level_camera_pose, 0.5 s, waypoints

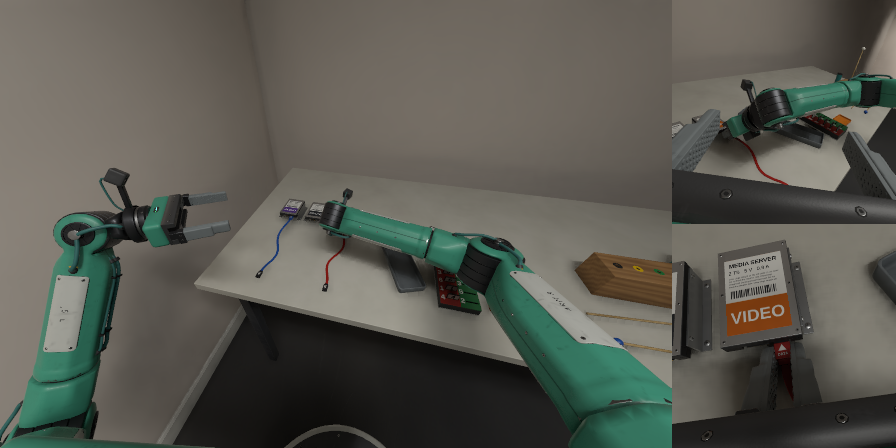R 28 541 620, 16 74 65, 97 0 -24, 13. L -239 282 377, 92 7 40, 40 -4 -92, 110. Camera 567, 0 65 76, 100 0 0
R507635405516574565597500476013 L440571344592507540540496408110

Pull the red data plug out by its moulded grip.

R506635401515574565597501477000
